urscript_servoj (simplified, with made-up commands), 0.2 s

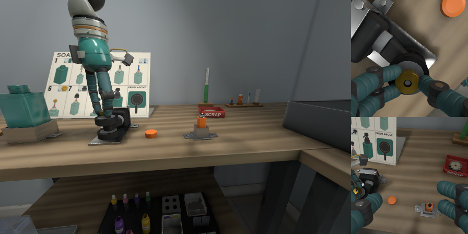R joints 116 30 -39 126 62 -105 157, 408 101 298, 57 49 -65, 65 -76 0, 60, tips 0 -39 145, 12 38 146, -12 39 146. L joints -32 119 59 126 104 -74 117, 382 313 79, 2 1 -100, -42 -91 -1, 16, tips 0 17 145, 12 -17 146, -12 -16 146. Torso joints 379. Base. Head 24 17. Camera 180 38 149, 88 39 -29, 40 -91 0
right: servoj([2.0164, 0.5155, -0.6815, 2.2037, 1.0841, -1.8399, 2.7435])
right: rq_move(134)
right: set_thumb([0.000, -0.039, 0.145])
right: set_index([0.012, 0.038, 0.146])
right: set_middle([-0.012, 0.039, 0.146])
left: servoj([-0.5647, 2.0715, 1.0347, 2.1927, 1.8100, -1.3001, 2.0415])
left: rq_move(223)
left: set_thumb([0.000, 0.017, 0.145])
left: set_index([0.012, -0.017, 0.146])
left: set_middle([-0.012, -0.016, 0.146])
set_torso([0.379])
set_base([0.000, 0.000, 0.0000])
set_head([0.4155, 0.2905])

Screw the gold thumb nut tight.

left: servoj([-0.5510, 2.0687, 1.0206, 2.1944, 1.8108, -1.2992, 1.5767])
left: rq_move(253)
left: set_thumb([0.000, 0.001, 0.138])
left: set_index([0.012, -0.003, 0.141])
left: set_middle([-0.012, -0.004, 0.142])
set_base([0.000, 0.000, 0.0001])
